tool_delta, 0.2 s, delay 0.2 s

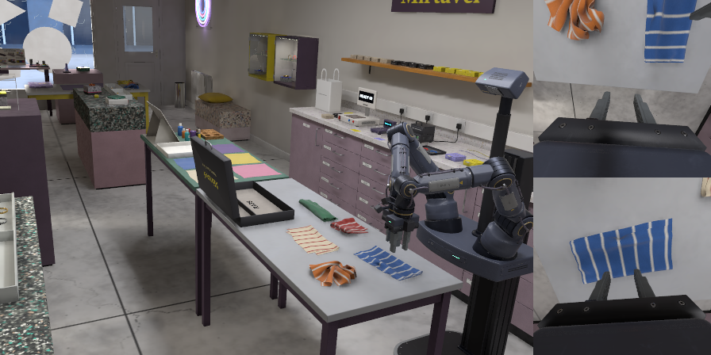R 528 824 1846, 0 100 0, -44 0 90, 42. L 489 751 1628, 0 100 0, 90 0 43, 42. Base. Camera 1774, 1 30 95, 100 -4 0

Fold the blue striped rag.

R509499546500500491508 L500500500
